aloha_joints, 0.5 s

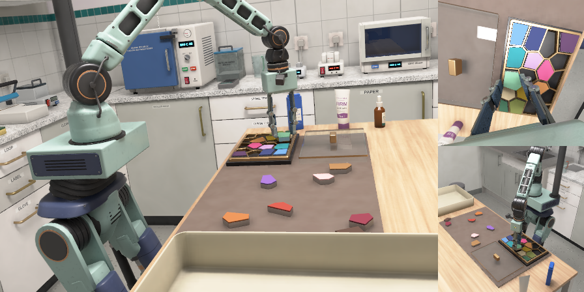R joints -44 42 -10 88 9 50 95, 477 335 79, 1 1 -100, -90 -44 -1, 46. Torso joints 417. Base. Camera 683 -1064 447, -28 92 -27, 96 25 -12
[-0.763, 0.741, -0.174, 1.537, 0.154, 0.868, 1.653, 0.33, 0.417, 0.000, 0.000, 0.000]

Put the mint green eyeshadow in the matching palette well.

[-0.760, 0.753, -0.171, 1.541, 0.157, 0.849, 1.649, 0.32, 0.417, 0.000, 0.000, 0.000]
